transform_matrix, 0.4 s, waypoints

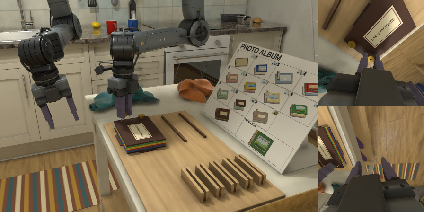R 341 -134 912, -7 20 -98, 33 -92 -21, 60. L 257 37 893, 4 -2 -100, 80 -60 5, 21. Base. Camera 1111 113 1283, -92 4 -40, 4 100 1
right matrix: 0.941 0.332 -0.068 0.341 0.339 -0.920 0.196 -0.134 0.003 -0.208 -0.978 0.912; gripper: 0.060
left matrix: 0.602 0.797 0.044 0.257 0.799 -0.602 -0.017 0.037 0.013 0.046 -0.999 0.893; gripper: 0.021
base: 0.000 0.000 0.000

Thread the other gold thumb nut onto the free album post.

right matrix: 0.941 0.332 -0.066 0.342 0.338 -0.921 0.195 -0.134 0.004 -0.206 -0.979 0.912
left matrix: 0.533 0.845 0.050 0.255 0.846 -0.533 -0.017 0.035 0.012 0.051 -0.999 0.893; gripper: 0.000
